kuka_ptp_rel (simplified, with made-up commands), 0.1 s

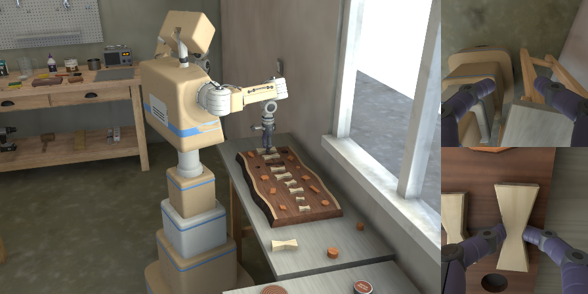R joints 89 -1 -112 72 -67 6 93, 397 -74 56, -2 2 -100, 31 95 1, 11, tips 0 -14 145, 0 14 145. L joints 119 65 -122 123 -79 7 -37, 301 401 166, 0 0 -100, 100 -4 0, 40, tips 0 29 146, 0 -28 146. Torso joints 598. Base. Camera -691 -1562 996, 43 78 -45, 87 -50 -4

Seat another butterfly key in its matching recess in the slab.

R: PTP_REL {A1 0.19, A2 0.09, A3 0.18, A4 0.32, A5 -0.18, A6 -0.01, A7 0.18}
R: GRIP(13.5)
R: SET_thumb({thumb_x 0.0, thumb_y -1.6, thumb_z -0.2})
R: SET_index({index_x 0.0, index_y 1.8, index_z 0.3})
L: PTP_REL {A1 0.04, A2 0.09, A3 0.00, A4 0.16, A5 -0.03, A6 -0.04, A7 0.07}
L: GRIP(39.9)
